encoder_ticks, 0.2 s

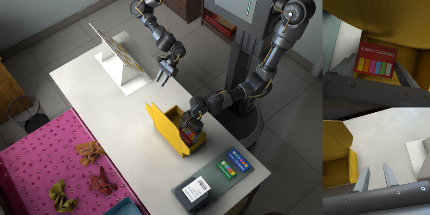R joints 49 33 -94 113 -49 -80 146, 461 -181 177, 64 -6 -76, -10 -100 0, 34. L joints 18 1 -23 80 -11 -77 28, 563 125 112, 32 -3 -95, -9 -100 0, 94. Torso joints 938. Base. Camera 1098 642 1522, -33 -43 -84, -72 69 -7
2607,2420,980,3338,1489,1132,3707,34,2250,2064,1790,2954,1923,1170,2369,94,938,0,0,2048

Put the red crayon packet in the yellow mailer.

2606,2420,981,3339,1489,1132,3707,34,2268,2055,1657,2887,2008,1242,2419,92,938,0,0,2048
